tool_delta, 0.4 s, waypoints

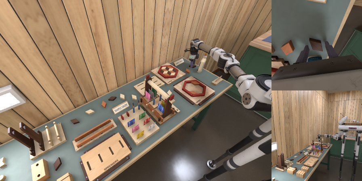R 541 783 1089, 15 98 -10, 58 0 81, 54. Base. Camera 809, -3 72 69, 100 4 0

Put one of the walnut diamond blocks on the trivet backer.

R500500501500500500471 B500500500
